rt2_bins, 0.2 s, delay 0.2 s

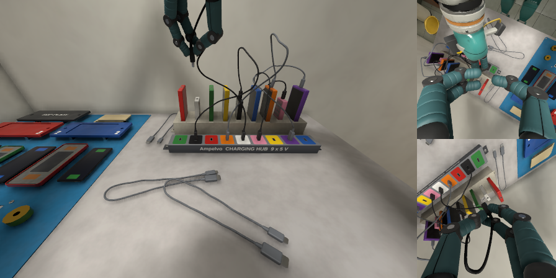R 525 27 260, 58 9 -81, 36 86 35, 0, tips 0 -7 143, 12 10 147, -12 -4 143. L 504 85 382, -17 -30 -94, -40 89 -21, 16, tips 0 17 130, 12 -16 130, -12 -16 130. Base. Head 0 33. Camera 197 0 259, 84 0 -54, 0 -100 0

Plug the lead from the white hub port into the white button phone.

0 157 129 112 128 129 91 255 128 128 128 128 128 128 128 128 128 120 159 124 129 99 68 223 128 128 128 128 128 128 128 128 128 128 128 128 128 128
